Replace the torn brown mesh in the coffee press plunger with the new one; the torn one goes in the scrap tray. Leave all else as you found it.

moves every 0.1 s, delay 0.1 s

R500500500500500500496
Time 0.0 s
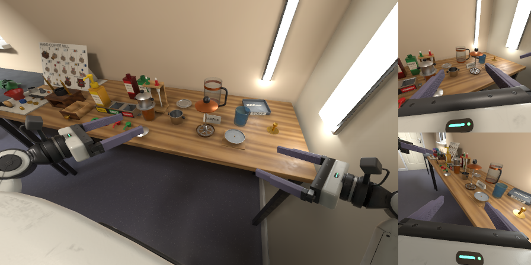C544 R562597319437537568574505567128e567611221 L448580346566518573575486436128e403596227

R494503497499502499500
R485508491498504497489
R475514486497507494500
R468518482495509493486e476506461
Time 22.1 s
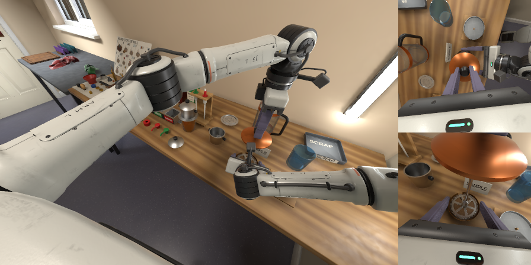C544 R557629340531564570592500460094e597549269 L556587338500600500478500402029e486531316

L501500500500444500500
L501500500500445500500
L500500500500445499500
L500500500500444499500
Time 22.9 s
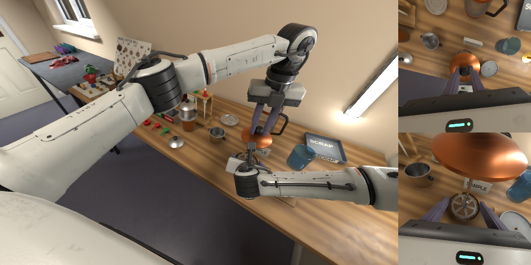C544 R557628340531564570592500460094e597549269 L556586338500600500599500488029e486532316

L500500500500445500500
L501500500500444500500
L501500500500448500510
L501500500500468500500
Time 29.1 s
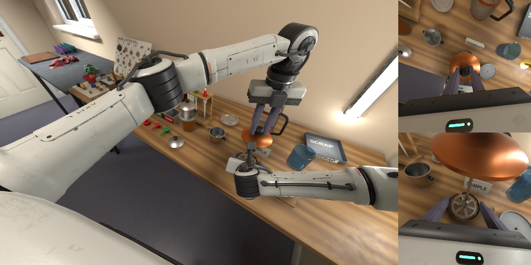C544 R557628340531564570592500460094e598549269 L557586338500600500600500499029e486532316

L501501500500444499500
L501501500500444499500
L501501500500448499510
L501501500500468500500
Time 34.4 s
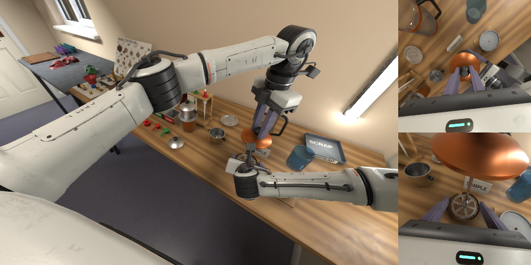C544 R557629340531564570592499460094e597550269 L556587338500600500540500408029e486532316

L501500500500444500500
L500501500499444499500
L500501500500444499500
L501500500500445500500
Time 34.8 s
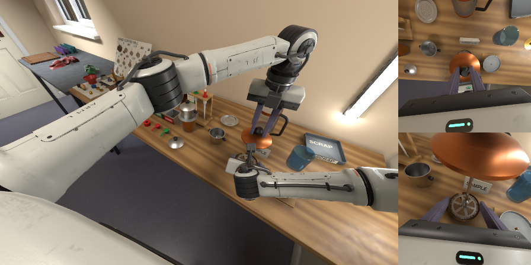C544 R557629340531564570592500460094e597550269 L556587338500600500595500468029e486532316

L501500499499445500500e502504499
L501500499500444500500
L500501500500444500500
L500501500500448500510
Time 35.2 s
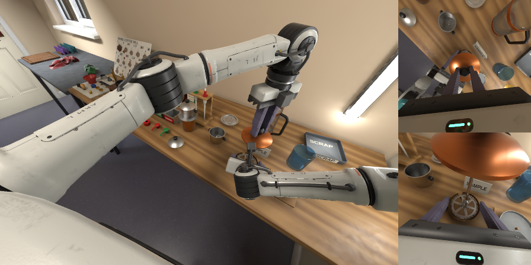C544 R557628340531564571592500460094e598549268 L557586338500600500587500549029e486532315

L500501500500467500500
hold
hold
hold
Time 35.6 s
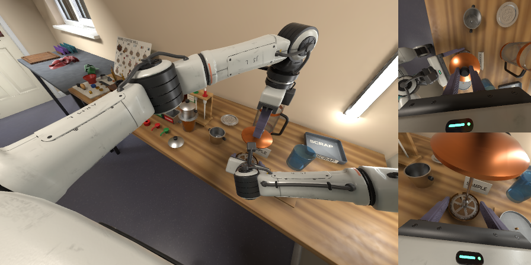C544 R557628340531564570592500460094e598549268 L557586338500600500553500585036e486532316

L500500501500500500500
L500500501500504500500
L500500501500523500500
L500500501500543500500
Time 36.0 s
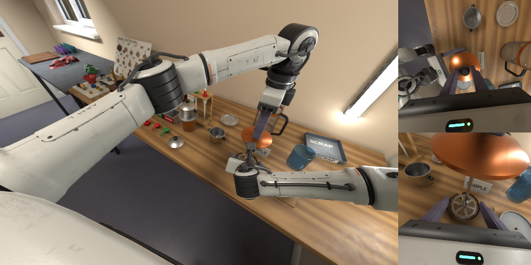C544 R557628340531564570592499460094e597549269 L557586338500600500555500583039e486532315

L500500501500553500500
L500500501500555500500
L500500500500556500500
L500500500500556500500
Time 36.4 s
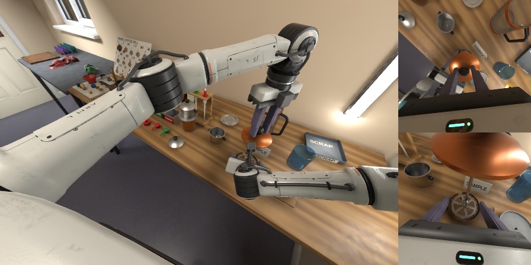C544 R557628340531564570592499460094e597549269 L557586338500600500597500526039e486532315

L500500500500555500500
L500500500500555500500
L500500501500556500500
L501500501499556500500
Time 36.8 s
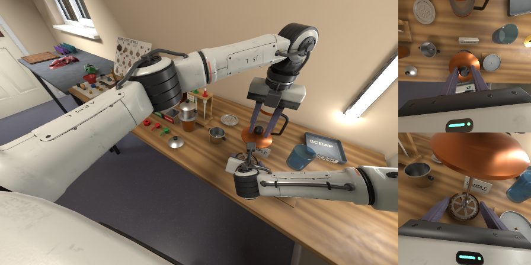C544 R557628340531564570592499460094e597549269 L556586338500600500584500446039e486531316

L501500500499555500500
L500500499500555500500
L500500500500555500500
L500501501500555500500
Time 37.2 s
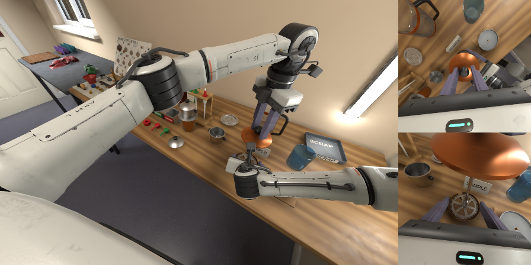C544 R557628340531564570592499460094e597549269 L557586338500600500517500401039e486530316

L500501500500556500500
L500500500500556500500
L500500501500555500500
L500501501499555500500
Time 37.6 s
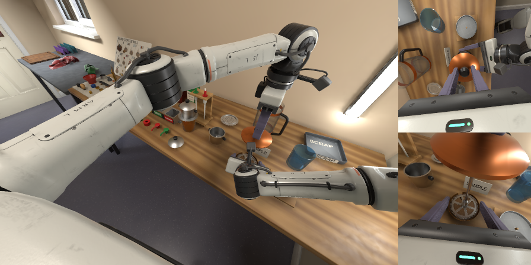C544 R557628340531564570592499460094e597549269 L557586338500600500438500421039e486530316

L500501500499555500500
L500500500500555500500
L500500500500556500500
L500500500500552500476
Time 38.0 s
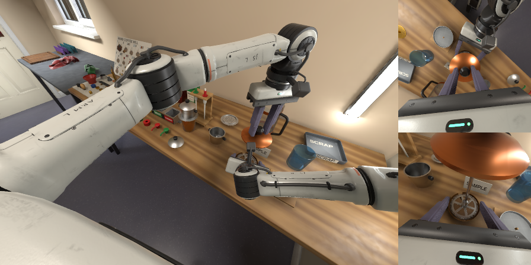C544 R557628340531564570592499460094e597549269 L557586338500600500400500492039e486530316

L501500500500534500500
L500500500500514500500
hold
hold
